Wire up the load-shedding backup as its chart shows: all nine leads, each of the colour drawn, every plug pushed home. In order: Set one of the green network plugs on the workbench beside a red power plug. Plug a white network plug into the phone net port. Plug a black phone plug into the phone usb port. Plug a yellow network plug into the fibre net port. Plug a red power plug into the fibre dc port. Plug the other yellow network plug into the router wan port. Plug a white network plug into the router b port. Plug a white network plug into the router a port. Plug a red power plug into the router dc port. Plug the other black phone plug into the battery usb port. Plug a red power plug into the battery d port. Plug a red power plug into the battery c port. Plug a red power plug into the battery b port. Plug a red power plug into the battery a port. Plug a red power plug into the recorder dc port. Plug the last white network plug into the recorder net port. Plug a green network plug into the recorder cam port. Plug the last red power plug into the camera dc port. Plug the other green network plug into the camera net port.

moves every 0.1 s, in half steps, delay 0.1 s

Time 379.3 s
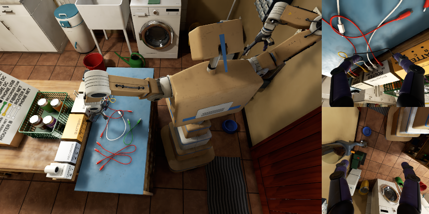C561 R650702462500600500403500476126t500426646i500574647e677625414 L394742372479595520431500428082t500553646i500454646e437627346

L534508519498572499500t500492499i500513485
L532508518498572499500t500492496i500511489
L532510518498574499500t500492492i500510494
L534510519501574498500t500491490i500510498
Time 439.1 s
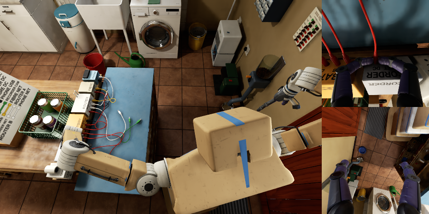C561 R645702358500600500403500476126t500426646i500574647e672625310 L368755319477597502492500400013t500516630i500486630e415653284

L559444496t500502500
L554454496
L541468496
L522482496
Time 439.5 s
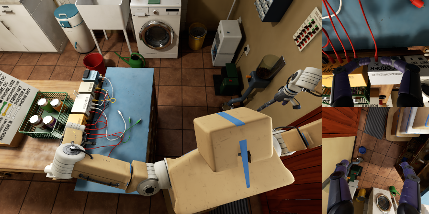C561 R645702358500600500403500476126t500426646i500574647e672625310 L378744319476597502492501400021t500520630i500481630e417643278

hold
hold
hold
Lt500502503i500498503
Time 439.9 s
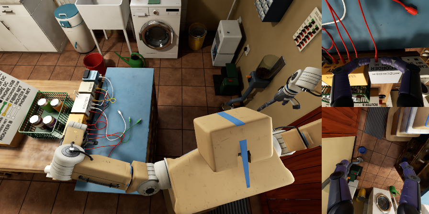C561 R645702358500600500403500476126t500426646i500574647e672625310 L381743318477597502492500400022t500520630i500481630e418642277

Lt500512511i500486511
Lt500530517i500467518
Lt500547513i500458514
Lt500537506i500463506
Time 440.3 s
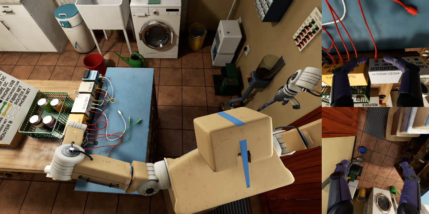C561 R645702358500600500403500476126t500426646i500574647e672625310 L381743318477597502492500400049t500533641i500468642e418642277

Lt500522500i500476499
Lt500510498i500486498
hold
Li500497499
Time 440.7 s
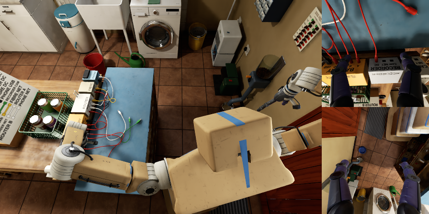C561 R645702358500600500403500476126t500426646i500574647e672625310 L381743318477597502492500400126t500571647i500429647e418642277

hold
L503496500503500500500t500488500i500512500
L506496500508500499500
L508496499516500500500t500489500i500511500
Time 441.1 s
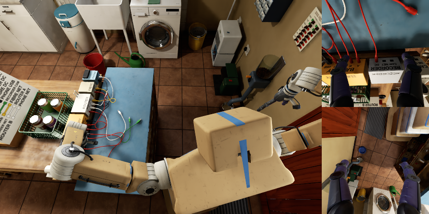C561 R645702358500600500403500476126t500426646i500574647e672625310 L381743319477597502492501400126t500571647i500429647e418642277

L510494501518500500500t500493499i500510499e494502458
L514494502521502500500t500495500i500511500
L516494503527502500500t500495500i500511500
L519494506533502499500t500494500i500512500
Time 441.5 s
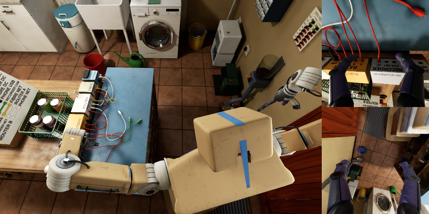C561 R645702358500600500403500476126t500426646i500574647e672625310 L383742319477596515492513401097t500558646i500444647e417643267

L522496508535502499500t500493500i500511500
L526496510538504499500t500492500i500511500
L528496514540504497500t500492500i500512500
L531496519540506497500t500492500i500512500
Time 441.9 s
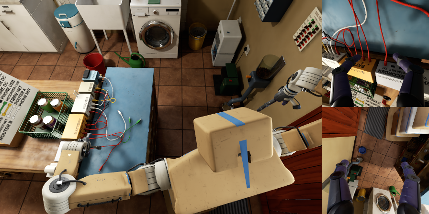C561 R645702358500600500403500476126t500426646i500574647e672625310 L387741322478589539490538408076t500550646i500457647e417646251

L536498526537508498500t500492500i500512500
L539498534531512498500t500492500i500512500
L541500541530516497500t500489500i500513500
L541500547518518497500t500488500i500506500
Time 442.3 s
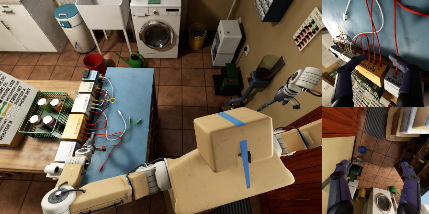C561 R645702358500600500403500476126t500426646i500574647e672625310 L394741329483576562486560422052t500540646i500471647e417650245

L540502551506520500500t500488500i500506500
L539504556495524503500t500487500
L539506558488524505500t500497499i500508498
L538504557483524507500t500490496i500518493
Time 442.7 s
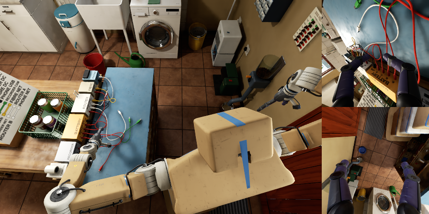C561 R645702358500600500403500476126t500426646i500574647e672624310 L403742340493572569475565429029t500525646i500480647e414657247

L535506560478526510500t500496499i500504499
L531506559474524514500t500489497i500509496
L532508555473524516500t500501502i500490504
L536508559471526517500i500491503e518584638
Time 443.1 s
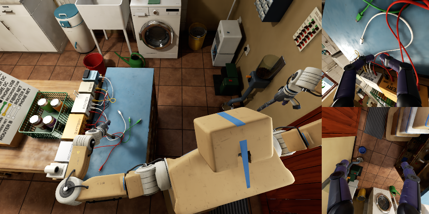C561 R645702358500600500403500476126t500426646i500574647e672625310 L410744353499581558457552426011t500517644i500490644e410681259

L539508561472528520500e522528645
L535504557472526523500e524486630
L530504553475522523500e526462613
L524504548479520524500e529456597
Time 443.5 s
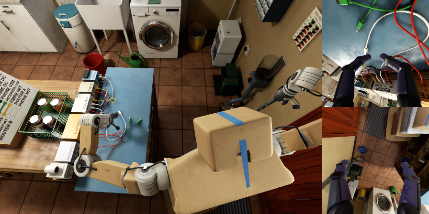C561 R645702358500600500403500476126t500426646i500574647e672625310 L417747365498591541437531428021t500519646i500482647e414690286

L521506540480518523500e534460586
L519504533484516518500e536472574
L516502527490512515500e532480557
L513502522492510512500e527484542
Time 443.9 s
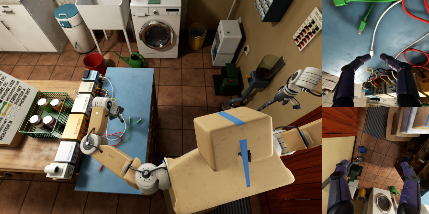C561 R646702358500600500403500476126t500426646i500574647e672625310 L422749375489595528424510435022t500520646i500481647e421682304

L511502518492508512500e528486541
L508500509493506508500
L505498504
hold
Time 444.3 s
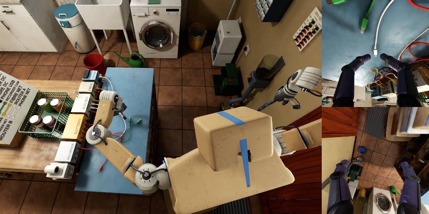C561 R646702358500600500403500476126t500426646i500574647e672625310 L424750379483596523420501440022t500520646i500481647e426679311

hold
hold
hold
L496512505498498506500
L489530512494498510500e526498528
